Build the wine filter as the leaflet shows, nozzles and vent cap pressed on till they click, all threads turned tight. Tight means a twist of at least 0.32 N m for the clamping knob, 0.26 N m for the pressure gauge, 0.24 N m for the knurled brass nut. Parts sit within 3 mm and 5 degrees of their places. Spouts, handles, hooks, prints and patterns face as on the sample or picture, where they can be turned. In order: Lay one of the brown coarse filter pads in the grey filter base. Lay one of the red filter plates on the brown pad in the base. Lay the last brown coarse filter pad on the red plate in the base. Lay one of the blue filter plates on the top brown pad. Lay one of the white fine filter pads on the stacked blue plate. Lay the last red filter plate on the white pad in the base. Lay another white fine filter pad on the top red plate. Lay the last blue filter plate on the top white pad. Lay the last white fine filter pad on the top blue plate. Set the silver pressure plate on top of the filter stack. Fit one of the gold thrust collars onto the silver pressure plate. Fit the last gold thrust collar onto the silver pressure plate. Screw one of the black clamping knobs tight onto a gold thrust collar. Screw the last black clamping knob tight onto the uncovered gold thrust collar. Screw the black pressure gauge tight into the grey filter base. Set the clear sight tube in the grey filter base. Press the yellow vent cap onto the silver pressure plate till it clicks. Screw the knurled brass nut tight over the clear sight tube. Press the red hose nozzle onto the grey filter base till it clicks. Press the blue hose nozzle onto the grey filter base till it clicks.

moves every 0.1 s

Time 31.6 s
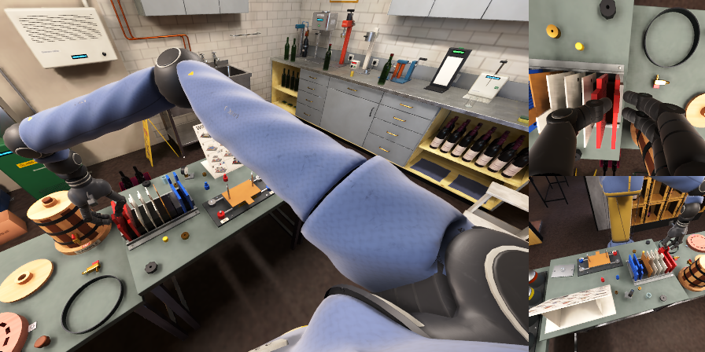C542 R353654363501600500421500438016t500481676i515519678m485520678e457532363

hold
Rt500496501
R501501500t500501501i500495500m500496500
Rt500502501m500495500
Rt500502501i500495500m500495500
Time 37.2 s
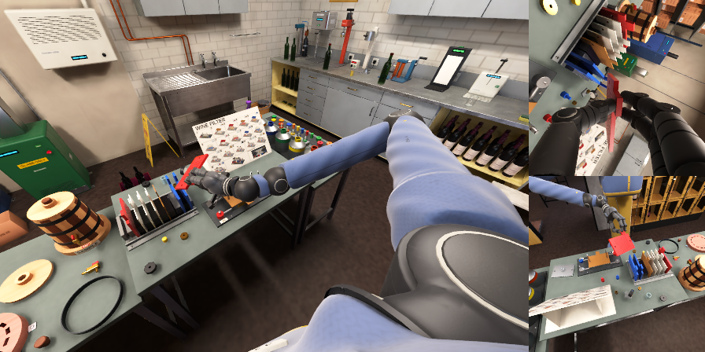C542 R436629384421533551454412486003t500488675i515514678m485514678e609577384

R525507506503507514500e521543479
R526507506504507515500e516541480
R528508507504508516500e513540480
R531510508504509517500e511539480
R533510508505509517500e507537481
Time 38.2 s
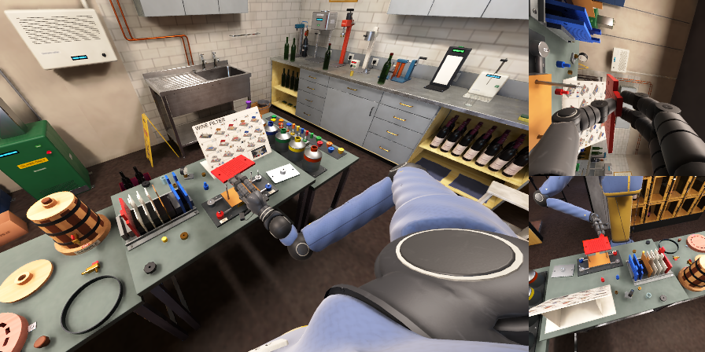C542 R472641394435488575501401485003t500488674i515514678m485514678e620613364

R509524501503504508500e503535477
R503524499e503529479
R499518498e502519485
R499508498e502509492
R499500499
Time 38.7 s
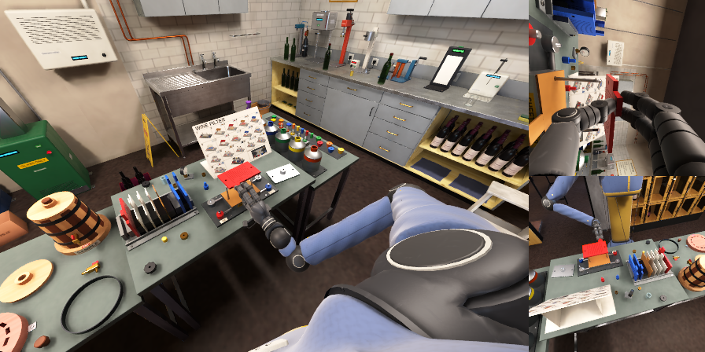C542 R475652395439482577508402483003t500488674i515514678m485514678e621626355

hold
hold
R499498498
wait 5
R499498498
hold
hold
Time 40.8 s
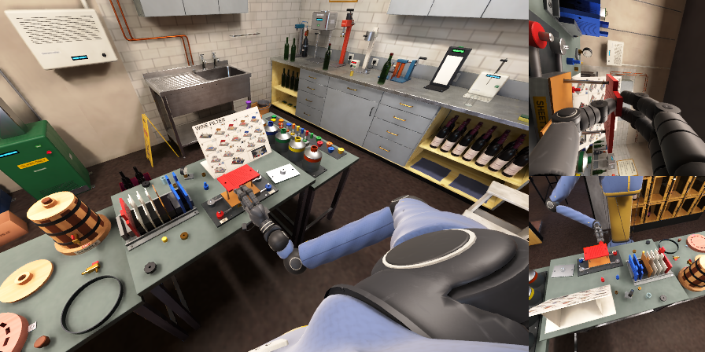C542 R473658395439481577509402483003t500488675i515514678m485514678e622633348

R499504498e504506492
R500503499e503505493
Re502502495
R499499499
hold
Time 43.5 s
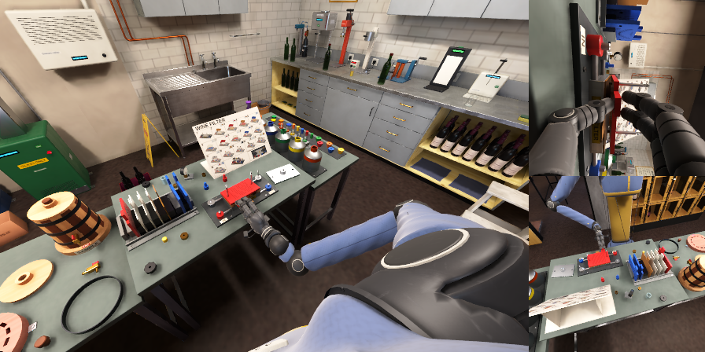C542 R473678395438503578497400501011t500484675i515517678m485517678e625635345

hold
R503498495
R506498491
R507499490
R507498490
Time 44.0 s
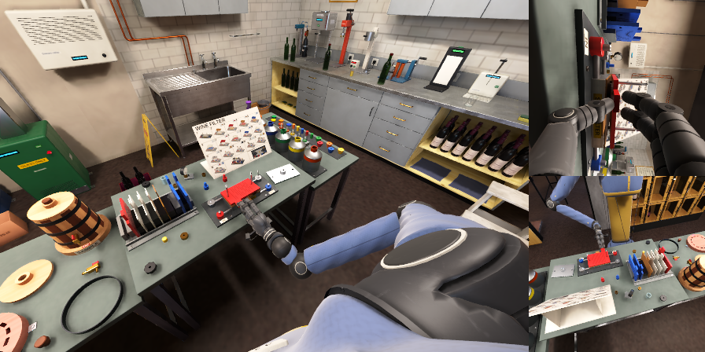C542 R476678392438503578497400501011t500484675i515517678m485517678e626634343

R509497486
R511493483t500501500
R503480487500498497500t500500501i500501500e511486503
R492468494500496494500t500496502i500499500e510476513
R480469499499492491500t500499501i500496499m500497500
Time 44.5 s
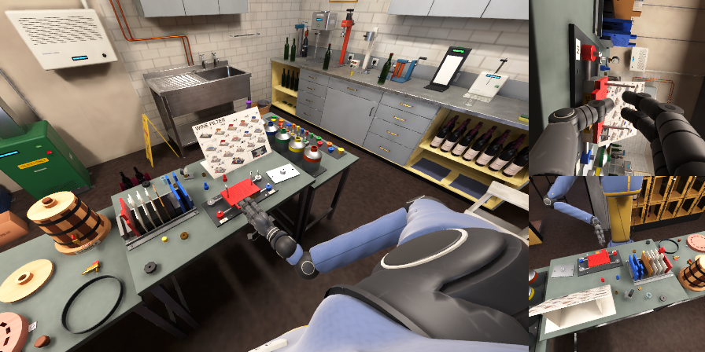C542 R476669387435507575491400502012t500483676i515517678m485517678e631629344

R472476501499489487500t500499501i500499500m500499500
R469480501499488485500
R469482501498487485500i500501500
R469483501498487485500
R469484501498487485500
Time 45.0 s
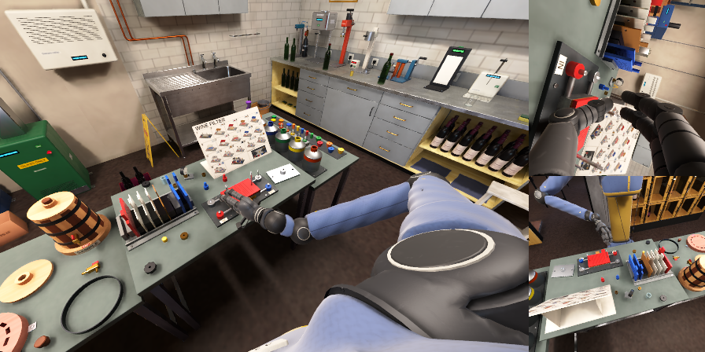C542 R459660388425528560464407500011t500482677i515516678m485516678e631613356

R470485501498487486500
R471486502498488486500e488463528
R471487502497488486500
R471486502497488485500
R471486502498488485500
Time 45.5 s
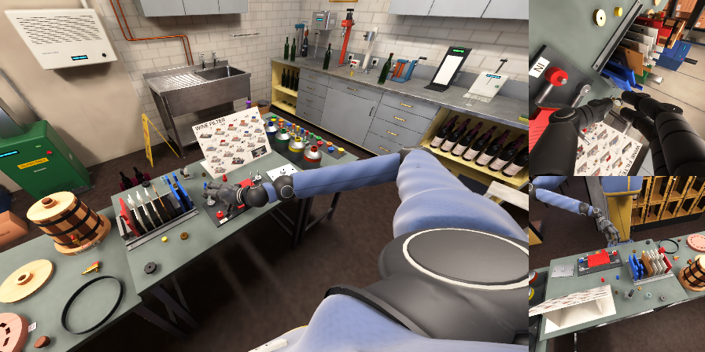C542 R443653389424549542443418492011t500482677i515516678m485516678e621597371

R470486503498488485500
R469486503498488484500
R469485503497489484500
R468485502497489484500
R467485502498488484500e441467529
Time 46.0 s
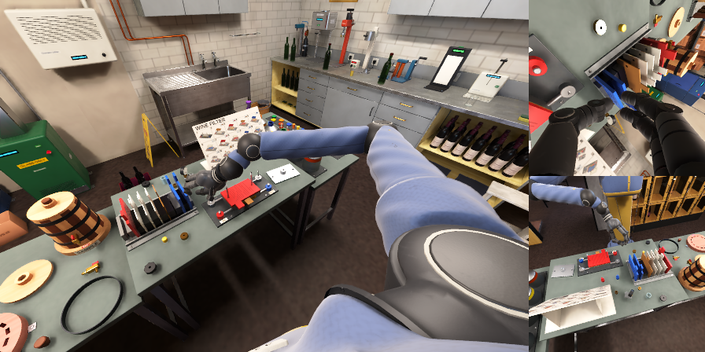C542 R426647390433570524426436480011t500483677i515516678m485516678e595584388

R467485502498488484500e437467525
R467484502498489484500
R467485502498489484500
R466485502498488484500
R466486502498488484500
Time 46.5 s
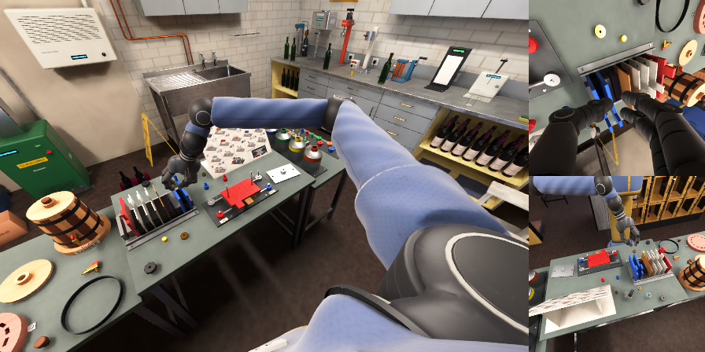C542 R409639392452588507417458464011t500483677i515516678m485516678e560567398

R466486501499489484500e431464504
R466486501499489485500
R466488502499489485500
R466491503499489485500e426441487
R466494504499489486500e427444482
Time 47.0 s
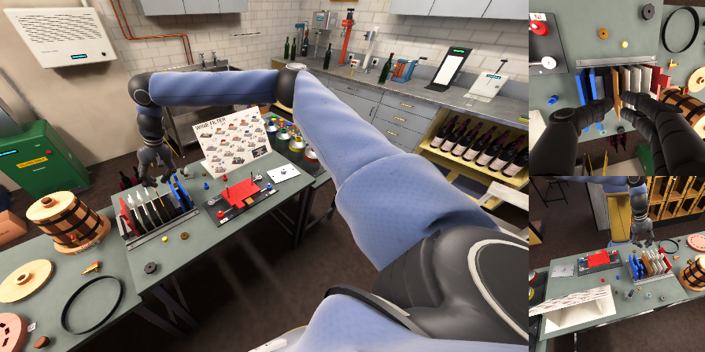C542 R392634393478597497418479447011t500483677i515516678m485516678e522546397

R467499507500490487500e426463477
R470516508499493489500e433477475
R476525511500495493500e448486478
R486524511e469500487
R494518507e485509495
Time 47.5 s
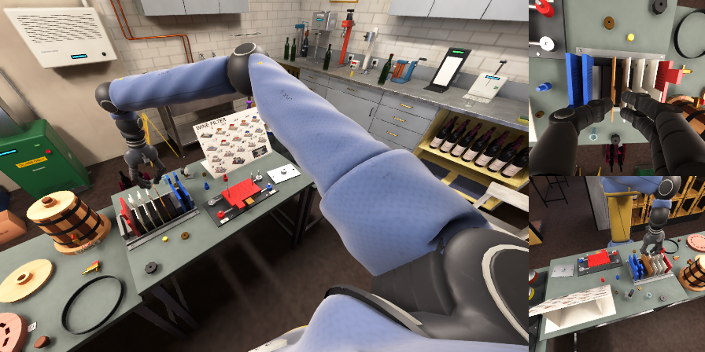C542 R380644400493599493422490439011t500483677i515516678m485516678e492533386

R499508502
hold
hold
R499500497
hold
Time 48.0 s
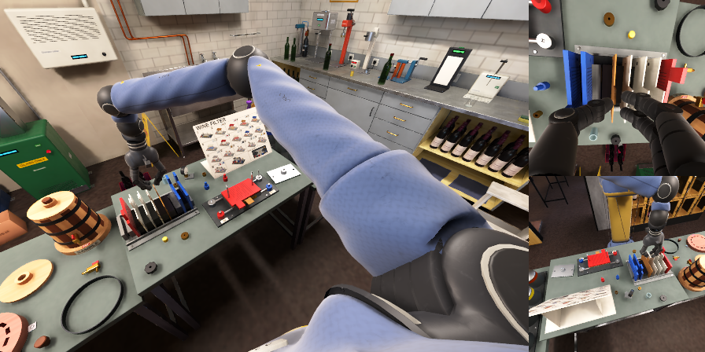C542 R379645400492599494422490439011t500483677i515516678m485516678e491534386

hold
hold
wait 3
R500499498
hold
hold
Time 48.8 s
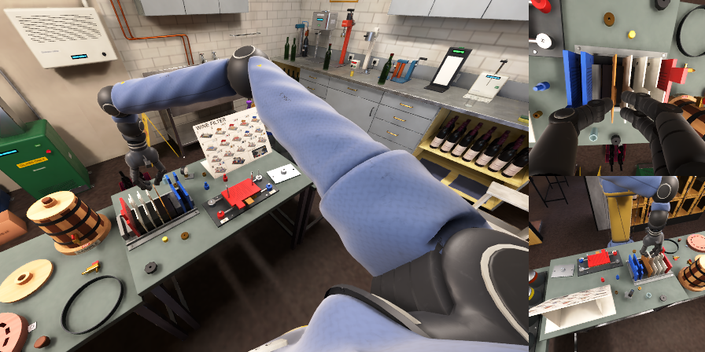C542 R380646400492599494422490439011t500483677i515516678m485516678e491534386

R501507499
R501514499
R500514498
R500510498
R500509498
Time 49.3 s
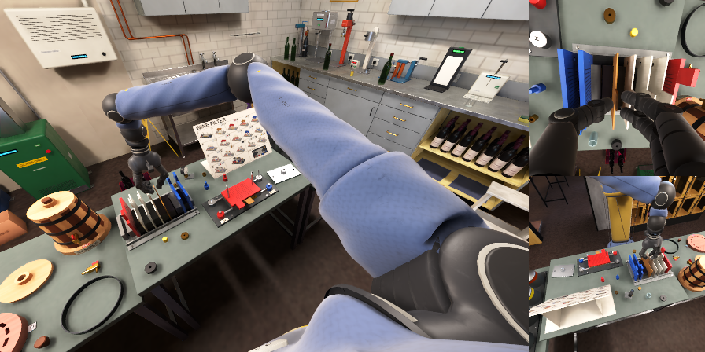C542 R380652399492599494422490439011t500483677i515516678m485516678e491538386

R500509498
R499505498
hold
hold
Rt500505500i500495500m500495500
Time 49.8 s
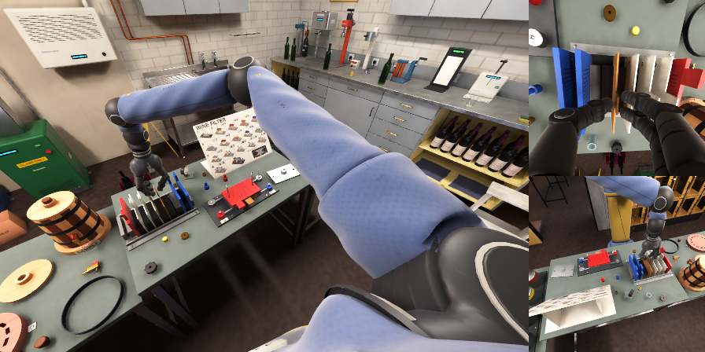C542 R380655399492599494422490439011t500483677i515516678m485516678e491540386

hold
R500499499t500505500i500495500m500495500
Rt500505500i500495500m500495500
Rt500502500i500495500m500495500
Rt500505497i500496498m500496498
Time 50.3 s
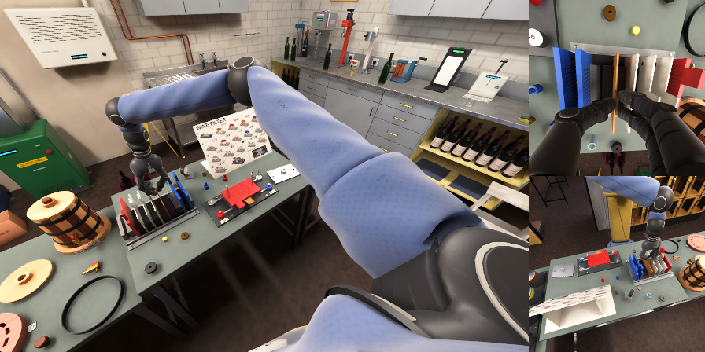C542 R380655400492599494422490439000t500488677i515511679m485511679e491540387

Rt500517492i500488494m500488494
Rt500527484i500480489m500480489
Rt500529482i500478488m500478488
Rt500529483i500477489m500477489
R500494498
R500487498t500528484
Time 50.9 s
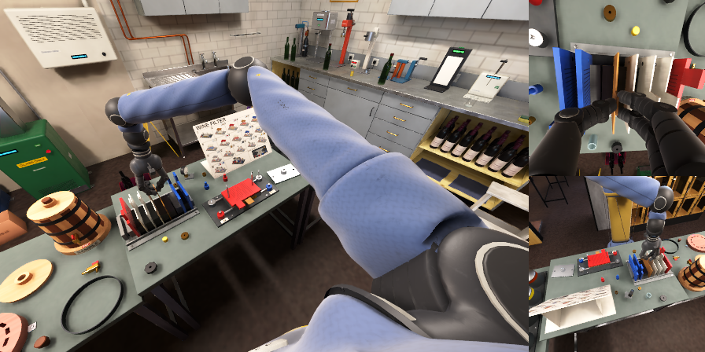C542 R380654399492599494422490439000t500490675i515509678m485510677e491539386

R500481499
R500479498
R500477498e497487497
R500475499e497483496
R500473498e497475494
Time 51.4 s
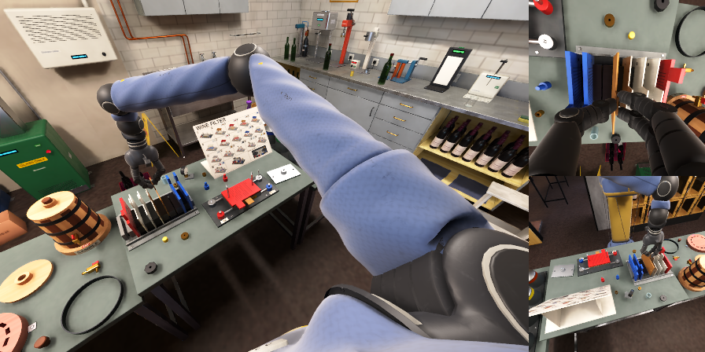C542 R380643400491599494422490439000t500490676i515509678m485509677e492532386

R500470498e496474493
R499470499e496480494
R500477498
R500485499
R500494499
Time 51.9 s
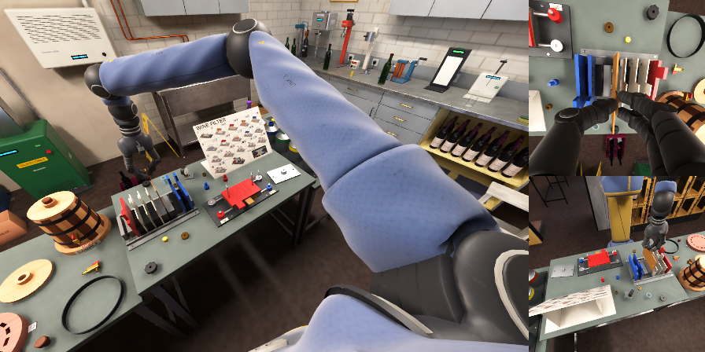C542 R380630400491599494422490439000t500490676i515509678m485509677e493521384

hold
hold
hold
R503489494e500489497
R508478489e507477496
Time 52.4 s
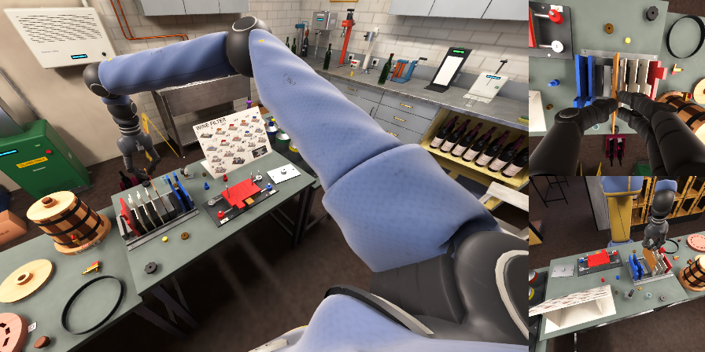C542 R381629399492599494422490439000t500490676i515509678m485509677e493518383

R515467484500501501500e520475500
R522465482500503504500e536487510
R528475488501506508500e552502519
R531489495501508511500e562512522
R532499499500509513500e568520522
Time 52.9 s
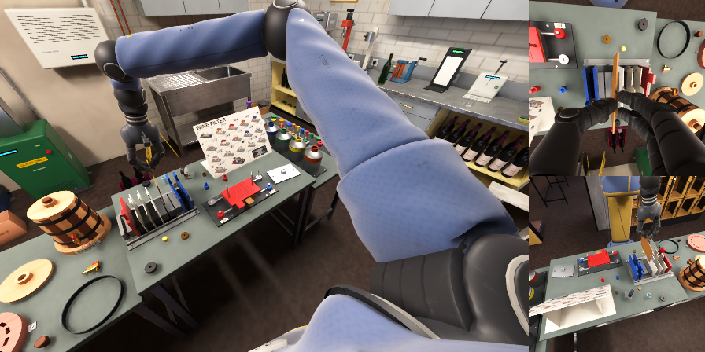C542 R393615393480598497418482445000t500490676i515509678m485509677e517512390

R531503500500510514500e570523519
R531507499501510515500e570527515
R531508499501511515500e570530511
R531507500501511515500e568529506
R531507501501510515500
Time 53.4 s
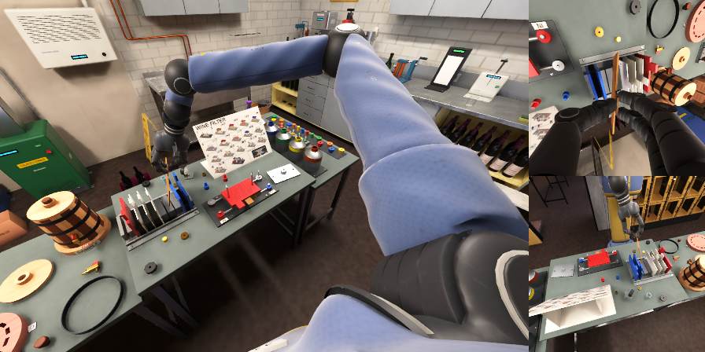C542 R409619394454589507417460461000t500490676i515509678m485509677e555525396

R531508500501510515500
R532508500501510515500
R531508501502510515500
R530508501502511515500e560534488
R529508500501511515500e559533484
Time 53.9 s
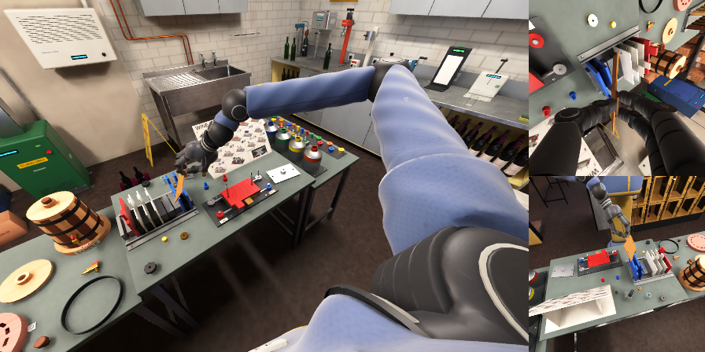C542 R426624396434572521425439476000t500490676i515509678m485509678e588543393

R529508500502510516500e560536480
R530509500502510516500e559536477
R531508501502510515500
R530509501502510515500
R529509501502510516500
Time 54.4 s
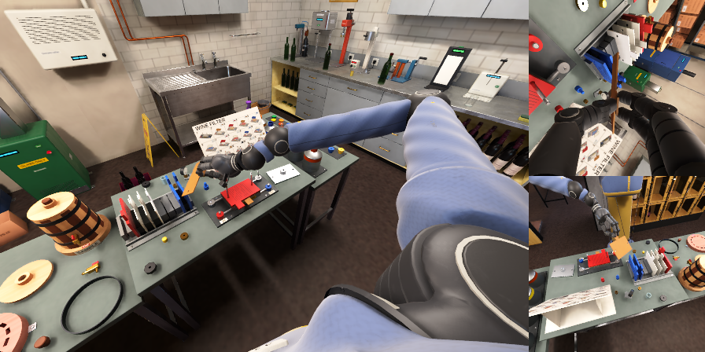C542 R443628397423551538441420488000t500490676i515509678m485509678e617561381

R529509501502510516500
R529508501502511516500
R529509502502511516500
R529509502503511516500e519528481
R528509502503511516500e511528486
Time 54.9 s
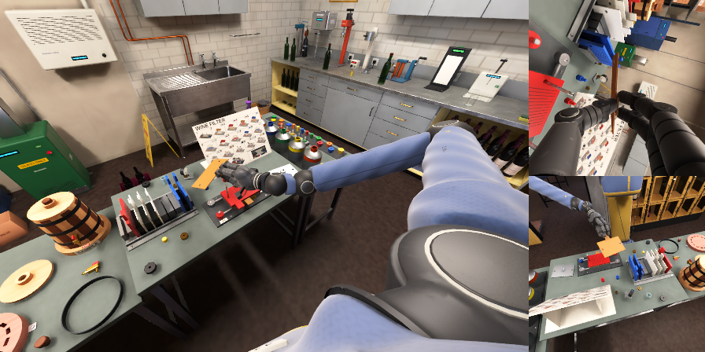C542 R460633399421528555464407495000t500490675i515509678m485509678e633576368

R528509502503511516500e506531488
R528510502503511516500e501531491
R528510502503511516500
R527512502503511516500
R527516501504512515500
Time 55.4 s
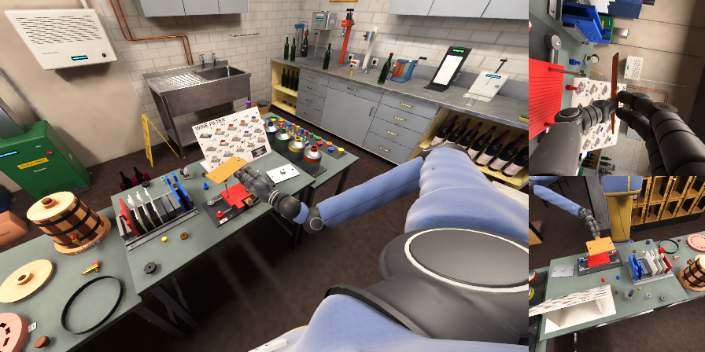C542 R477638401430504571491400497000t500490675i515509678m485509678e634592363

R522520500503510513500
R515525500502507509500
R506526500502505505500
R500524499e492525494
R498515498501501501500e498516493
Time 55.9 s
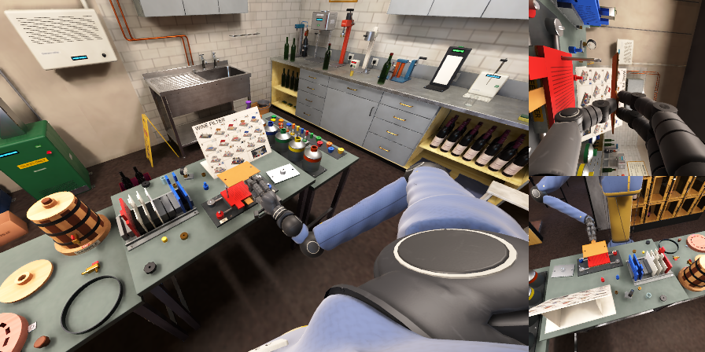C542 R485651402438493578504400494000t500490675i515509678m485509678e629608360

hold
R498499498
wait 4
Rt500527485i500477488m500477488
hold
hold
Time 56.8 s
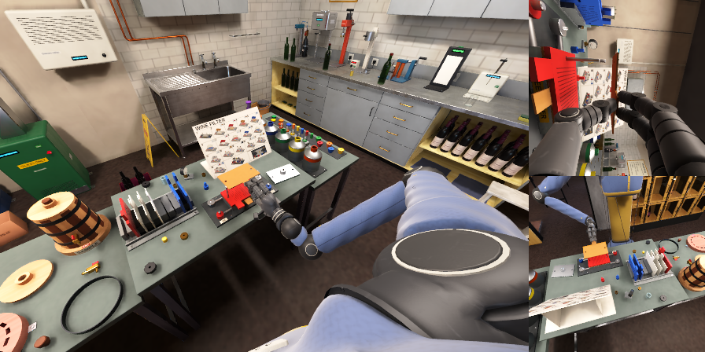C542 R485653402439493579505400494000t500490676i515509677m485509677e629610359

R498505497501500500500e502507495
R498511496e503513490
R499508497501500500500e504511490
R499503500e505505493
R499501501e505503494
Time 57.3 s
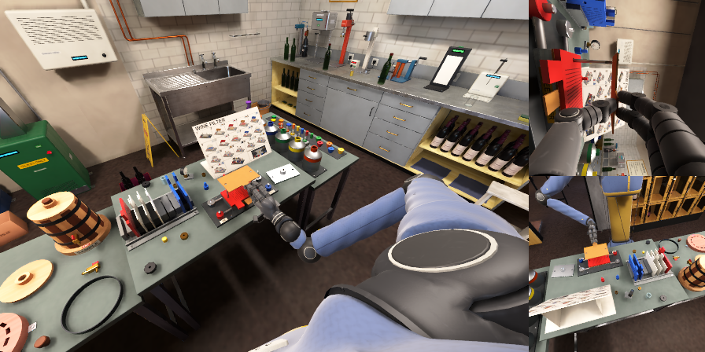C542 R484657402439492578504400493000t500490676i515509677m485509677e629615356

R499500501e505502495
R499501500
R499502499
R500502498
R500502498
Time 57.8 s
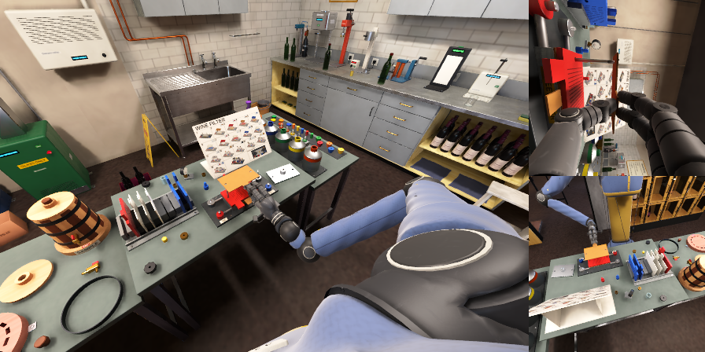C542 R484658402439492578504400493000t500490676i515509677m485509677e630616354

hold
hold
hold
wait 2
R499506499500500499500
R499514499
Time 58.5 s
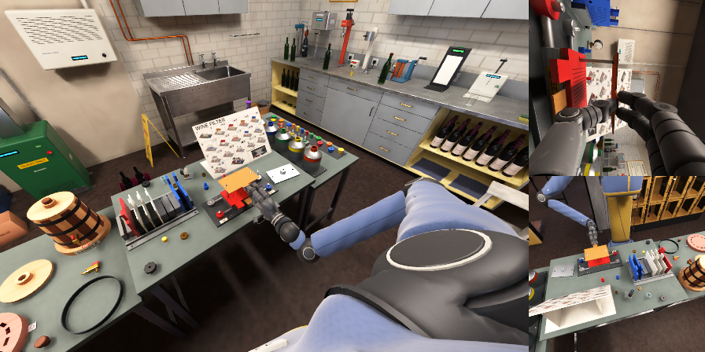C542 R484661402438493578503400493000t500490676i515509677m485509677e630617354

R500518498
R500519498499500499500
R499517499497500498500
R499514499495500497500
R499511499493500495500
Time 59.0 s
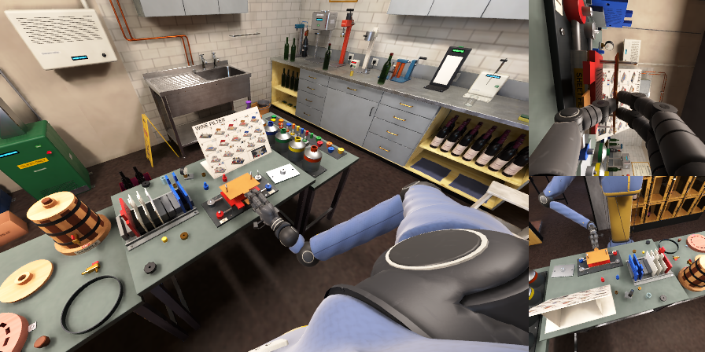C542 R484672402438499579500400499000t500490676i515509677m485509677e628620353

R499508499492500494500
R499506499493500495500e506485505
R499504499495500496500t500521489i500483491m500482491
R499501499497499497500t500507497i500494498m500494498
Rt500499500i500501500m500501500
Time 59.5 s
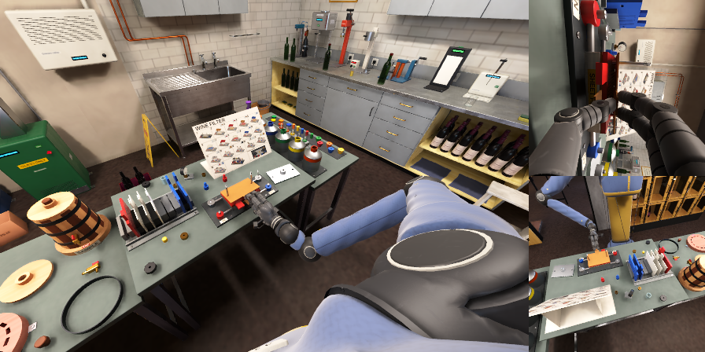C542 R484675402439511578493401508000t500489676i515510678m485510678e630616354

Rt500498500i500502500m500502500
R499498499500500500500t500498500i500503500m500503500
hold
hold
hold
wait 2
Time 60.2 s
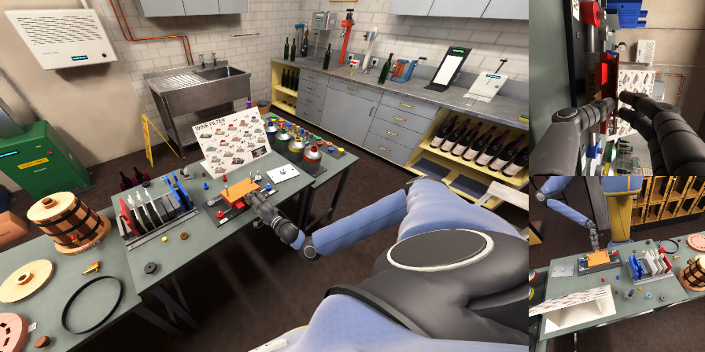C542 R484675402439511578493401509004t500486676i515513678m485513678e630615354

R503499495
R506499491
R507498490
R507498489
R510496486
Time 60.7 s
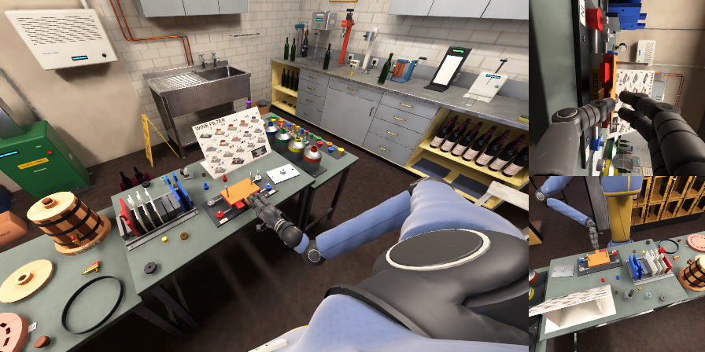C542 R487675398438511578492401509004t500486676i515513678m485513678e633615353

R511492483500500500500
R503480487500498497500t500499500i500501500m500501500
R492469493500495494500t500495500i500504500m500504500e512472506
R481470498499491490500t500493500i500506500m500506500
R473477500498489487500
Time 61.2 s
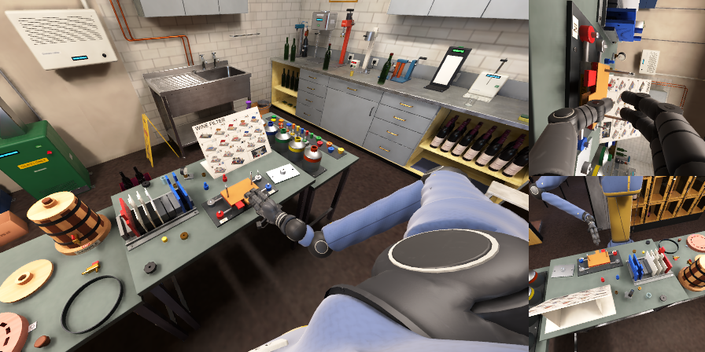C542 R484663394433520572480402509014t500481676i515517678m485517678e638605354

R471481500498488485500i500504500
R471483500498487485500
R472484499498487485500m500501500
R472485500498487485500
R472486500498487485500
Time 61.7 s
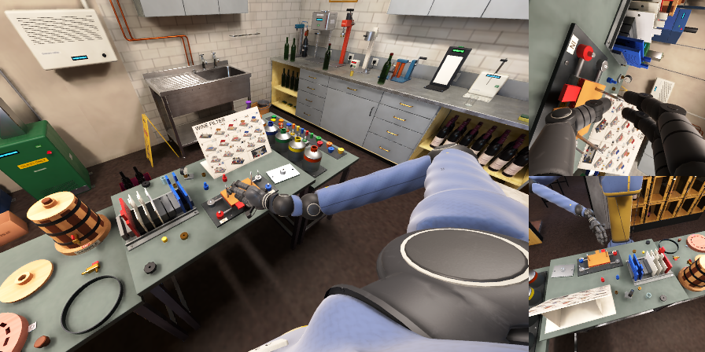C542 R468656394428541556453412504018t500479676i515520678m485519678e637590361

R472487500498488485500
R472487501498488485500e478473526
R473487502498488484500e470474529
R472486502497488483500e463476532
R471486501497488484500e456478532
